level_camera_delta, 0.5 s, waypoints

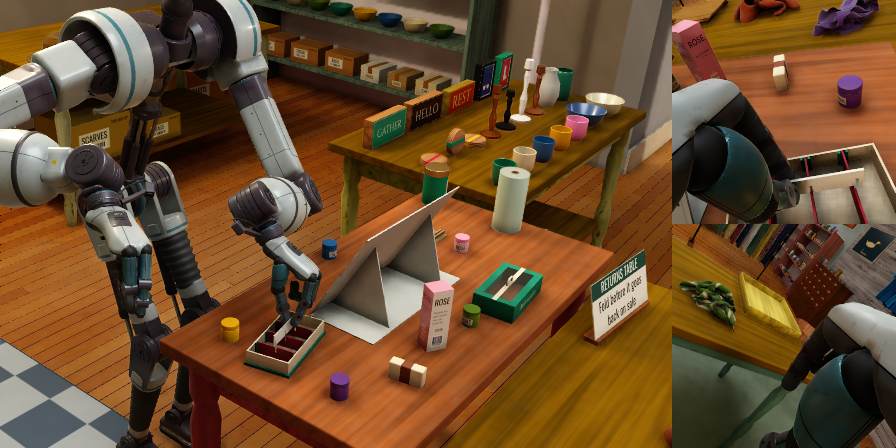R -301 785 1241, 9 94 -33, 49 -33 -81, 30, tips 21 23 153, 22 93 155, 8 54 93. L -36 971 1511, -6 95 -31, -98 0 21, 0, tips 22 -49 153, 25 -67 155, 9 -55 79. Base. Camera 1039, 3 44 90, 100 -6 0

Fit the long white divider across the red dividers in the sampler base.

R500500500500500500501t500499500i500500500m500500500 L501505501500498496501t502495499i501506498m500500500 B500500500
